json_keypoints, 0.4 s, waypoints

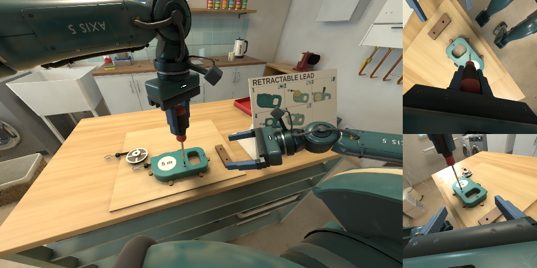R 338 -225 107, 51 77 -39, 83 -56 -1, 110. L 390 -89 198, -1 0 -100, -51 86 1, 29. Base. Camera 109 -33 395, 73 -30 -62, -38 -93 0
{"right": {"points": [276.9, -317.2, 153.7, 284.3, -188.8, 107.9, 392.3, -261.2, 106.8]}, "left": {"points": [390.6, -89.1, 317.9, 377.3, -67.6, 198.1, 402.1, -109.6, 197.7]}, "base": [0.0, 0.0, 0.000]}

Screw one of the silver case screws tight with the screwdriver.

{"right": {"points": [276.9, -317.0, 153.6, 284.2, -188.6, 107.8, 392.2, -261.0, 106.8]}, "left": {"points": [389.6, -87.4, 318.4, 378.5, -86.4, 198.4, 398.7, -89.0, 198.3]}}
